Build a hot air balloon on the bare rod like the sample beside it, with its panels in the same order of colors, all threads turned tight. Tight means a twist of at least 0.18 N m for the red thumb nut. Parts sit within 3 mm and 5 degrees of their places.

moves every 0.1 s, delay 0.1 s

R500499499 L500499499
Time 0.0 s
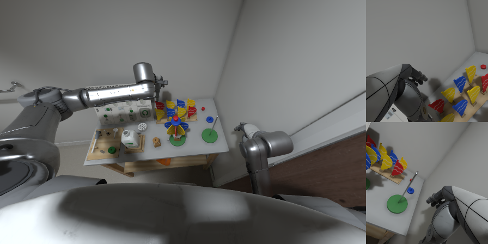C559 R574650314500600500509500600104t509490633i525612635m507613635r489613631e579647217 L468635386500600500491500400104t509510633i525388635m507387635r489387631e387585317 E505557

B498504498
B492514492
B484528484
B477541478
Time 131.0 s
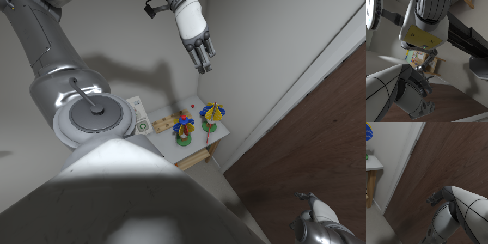C555 R610651249500600500570500572104t509490633i526612635m507613635r489543573e553648170 L517555340549587509486497599019t516467634i525432635m506432635r489457571e408520350 E543554

R500509499r500500499e501510501 L500508498e501508500
R500514499e502516501 L500513498e501515500
R500518499e501520501 L500518498e501520501
R500523499e500522500 L500523498e501522501
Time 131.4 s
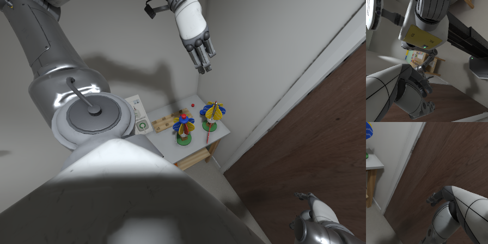C555 R610651249500600500570500572104t509490633i526612635m507613635r489543572e553648170 L517555340549587509486497599019t516467634i525432635m506432635r489457571e408519349 E543554

R500527499e497522498 L500527498e500523501
R500526498e497521498 L500526498e500522501
R500523498e499521499 L500522498e501522501
R500521498e501521500 L500520498e501521501
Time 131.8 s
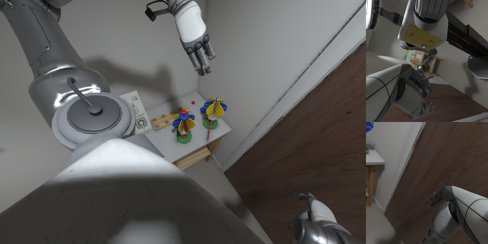C555 R609653249500600500570500572104t509490633i526612635m507613635r489543571e552648169 L517557340549587509486497599019t516467634i525432635m506432635r489457571e408519349 E543554

R500520499e502522501 L500519498e501522501
R500520499e501522502 L500520498e501522501
R500519499e501522502 L500519498e501522501
R500521499e500522501 L500521499e501522501
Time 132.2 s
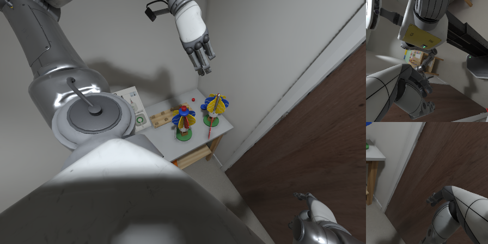C555 R610652249500600500570500572104t509490633i526612635m507613635r489543571e552649169 L517556340549587510486497599019t516467634i525432635m506432635r489457571e408521349 E543554

R500521499e501522501 L500520498e501522501
R500522498e501522500 L500521498e501522501
R500520498e502522500 L500520498e501522501
R500521498e501522501 L500521498e501522501
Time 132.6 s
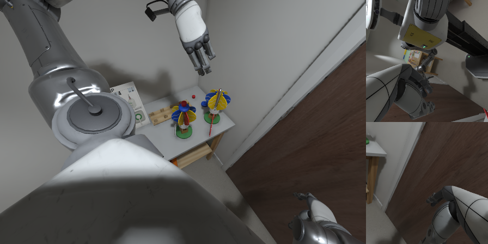C555 R610652249500600500570500572104t509490633i526612635m507613635r489543571e552648169 L517556340549587509486497599019t516467634i525432635m506432635r489457571e408519349 E543554

R500522499e500522501 L500521498e501522501
R500523499e500522500 L500522498e501522501
R500522499e501522500 L500522499e501522501
R500521499e501522501 L500520499e501522501
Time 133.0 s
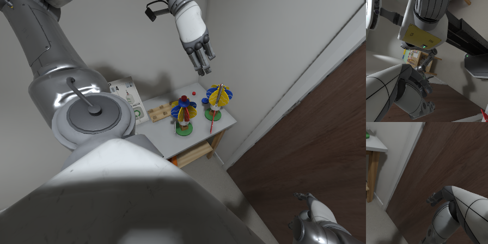C555 R609653249500600500570500572104t509490633i526612635m507613635r489543571e552648169 L517557340549587509486497599019t516467634i525432635m506432635r489457571e408519349 E543554

R500520499e501522502 L500519498e501522501
R500520499e501522501 L500519498e501522501
R500521499e501522501 L500521498e501522501
R500522499e501522500 L500522498e501522501
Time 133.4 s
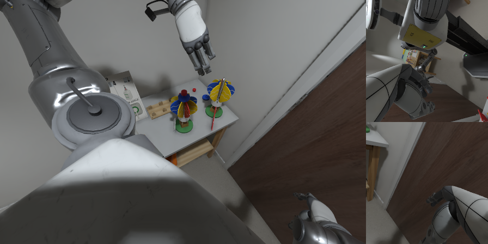C555 R609652249500600500570500572104t509490633i526612635m507613635r489543571e552649170 L517556340549587509486497599019t516467634i525432635m506432635r489457571e408520349 E543554

R500521499e501522501 L500521498e501522501
R500518498e502522502 L500517499e501522501
R500514498e504521504 L500513499e501520501
R500509499e504514503 L500508498e501514501
